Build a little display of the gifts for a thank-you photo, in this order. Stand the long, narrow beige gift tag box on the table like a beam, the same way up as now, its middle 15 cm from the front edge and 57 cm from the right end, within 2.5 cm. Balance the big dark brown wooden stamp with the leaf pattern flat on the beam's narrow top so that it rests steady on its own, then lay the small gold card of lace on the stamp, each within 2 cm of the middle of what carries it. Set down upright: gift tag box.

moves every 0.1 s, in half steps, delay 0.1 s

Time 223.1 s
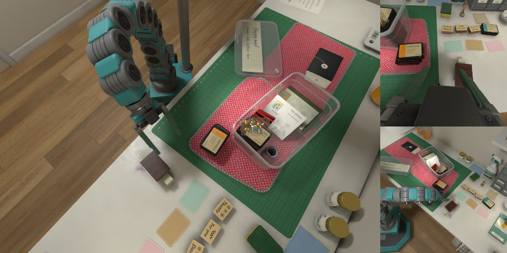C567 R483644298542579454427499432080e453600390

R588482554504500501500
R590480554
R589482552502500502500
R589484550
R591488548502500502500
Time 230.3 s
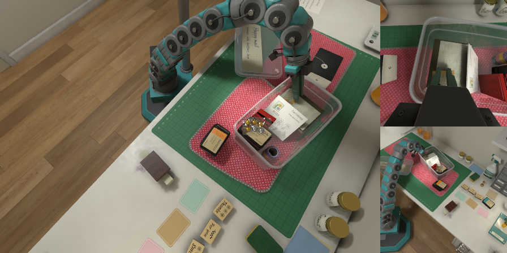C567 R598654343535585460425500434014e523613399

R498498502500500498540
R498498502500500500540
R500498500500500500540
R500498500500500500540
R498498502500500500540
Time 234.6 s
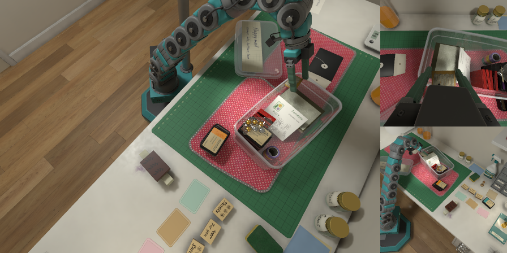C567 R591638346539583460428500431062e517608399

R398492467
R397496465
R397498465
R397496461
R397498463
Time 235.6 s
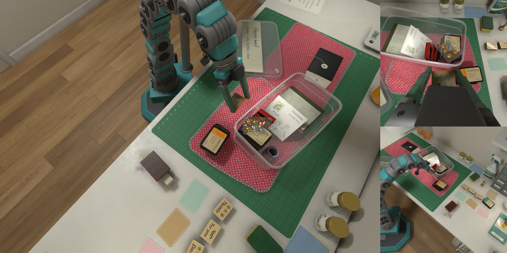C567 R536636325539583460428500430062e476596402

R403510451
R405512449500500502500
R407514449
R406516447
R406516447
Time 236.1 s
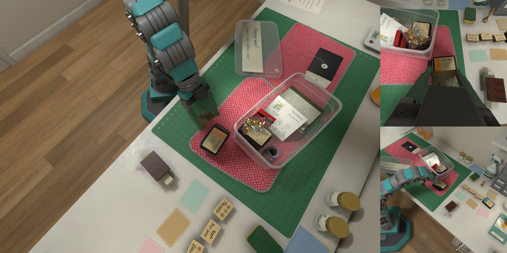C567 R510639311539583460428500430062e461598393

R408516444
R410516446
R410516446
R412518446500502502500
R418518446
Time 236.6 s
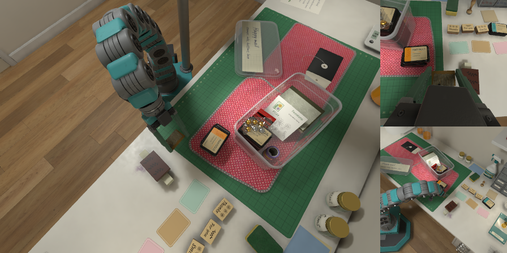C567 R486645295539583461428500430062e449603380

R432520452
R451524457
R472534463500500502500
R488532472
R498526480500502502500
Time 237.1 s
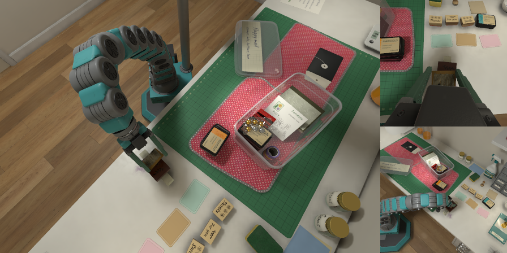C567 R470652282538584461428500431062e444610367

R500514492
R500502498
hold
hold
hold
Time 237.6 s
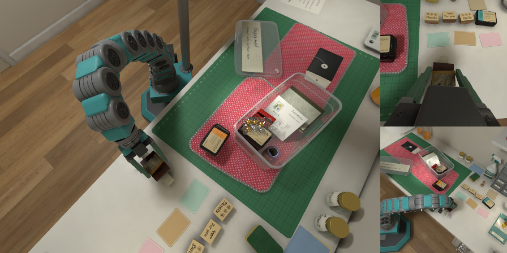C567 R470656279536585461427500431062e444612365

hold
R498506502
R498514502
R498514502
R500508502
hold
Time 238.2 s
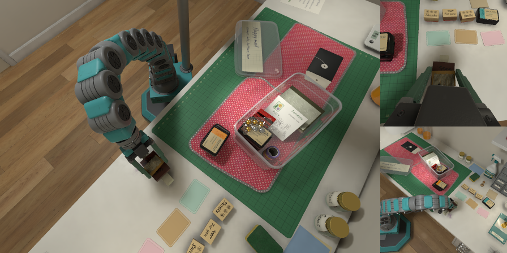C567 R470658279536585461427500431062e443612366

hold
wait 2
R498498502500498500518
hold
R498500500500500500500
hold
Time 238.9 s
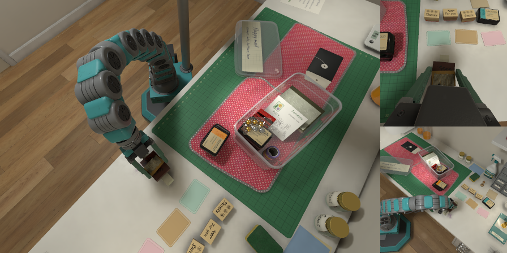C567 R470658279537585462428500431062e443612365

hold
hold
R499494504
R489472514
R478450525498500498500
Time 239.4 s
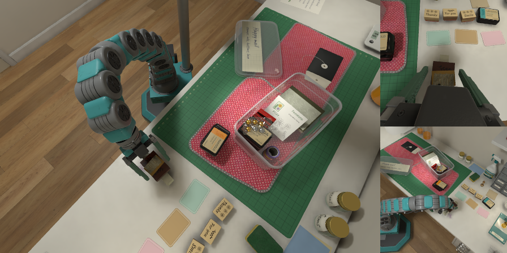C567 R470658280537585462428500431080e443612366

R466444537497500496500
R459446542497500496500
R459454542
R465464539
R472472532
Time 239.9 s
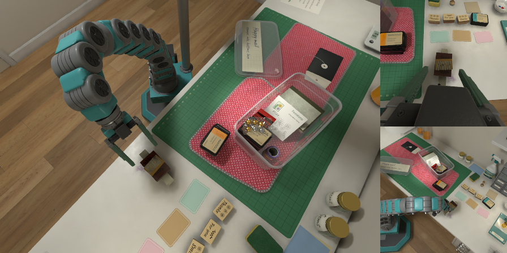C567 R460644290538583460428500431080e438608373

R478480525500500498500
R489490514
hold
hold
hold
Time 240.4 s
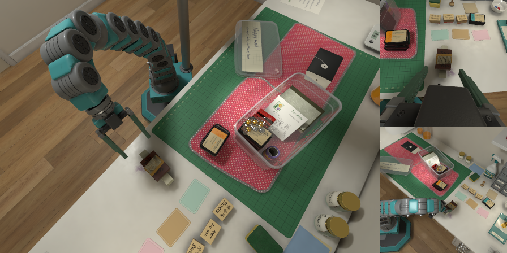C567 R456641294539583459428500431080e435606377

hold
hold
hold
hold
hold
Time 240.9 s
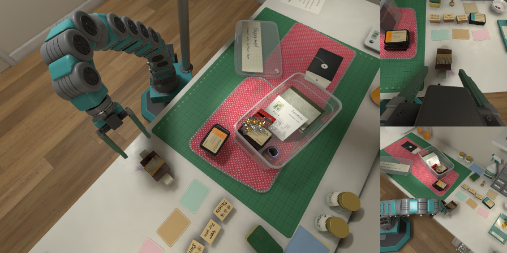C567 R456641294539583460428500431080e435606377

hold
hold
hold
hold
hold
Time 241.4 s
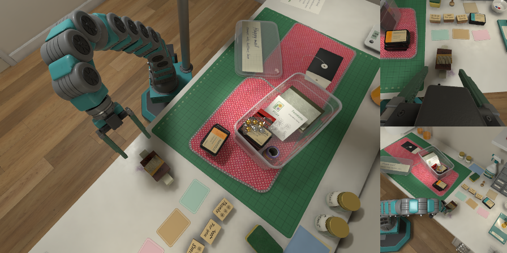C567 R456641294539583460428500431080e435606377

done
